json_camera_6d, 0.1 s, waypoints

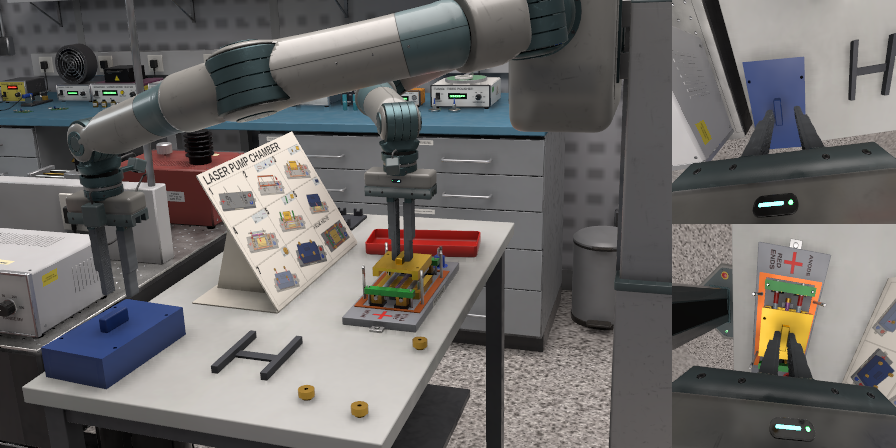R 128 57 1635, 5 95 30, -93 -7 36, 13. L -369 108 1444, 8 95 30, 93 4 -37, 38. Base. Camera 633, -5 -95 -29
{"right": {"position": [0.128, 0.057, 1.635], "rotation": [-0.362, 0.295, -0.884, -0.931, -0.065, 0.360], "gripper": 0.013}, "left": {"position": [-0.369, 0.108, 1.444], "rotation": [0.369, -0.306, 0.878, 0.926, 0.043, -0.374], "gripper": 0.038}, "base": [0.000, 0.000, 0.000]}

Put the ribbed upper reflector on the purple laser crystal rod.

{"right": {"position": [0.128, 0.056, 1.635], "rotation": [-0.362, 0.295, -0.884, -0.931, -0.065, 0.360], "gripper": 0.007}, "left": {"position": [-0.386, 0.115, 1.439], "rotation": [0.413, -0.295, 0.862, 0.909, 0.070, -0.412], "gripper": 0.038}, "base": [0.000, 0.000, 0.000]}
